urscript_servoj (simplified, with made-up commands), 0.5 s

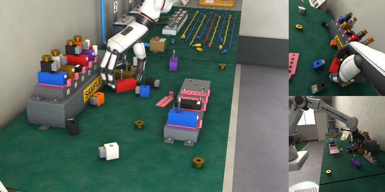R joints 8 32 89 30 51 -93, 729 30 34, 0 0 -100, 71 70 0, 71, tips 21 22 176, 34 114 178, 9 115 178, -14 57 87, -30 57 78. Torso joints 396. Base. Camera 350 1157 517, 24 -88 -41, -96 -27 2
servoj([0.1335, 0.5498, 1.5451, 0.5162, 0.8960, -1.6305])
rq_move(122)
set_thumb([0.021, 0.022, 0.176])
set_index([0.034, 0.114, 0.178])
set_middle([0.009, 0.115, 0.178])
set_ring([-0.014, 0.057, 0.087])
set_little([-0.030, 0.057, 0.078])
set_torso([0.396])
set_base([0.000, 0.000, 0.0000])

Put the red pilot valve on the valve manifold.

servoj([0.1340, 0.5368, 1.5387, 0.4976, 0.9132, -1.6176])
rq_move(149)
set_thumb([0.024, 0.061, 0.167])
set_index([0.033, 0.094, 0.175])
set_middle([0.008, 0.095, 0.173])
set_ring([-0.014, 0.059, 0.080])
set_little([-0.030, 0.059, 0.073])
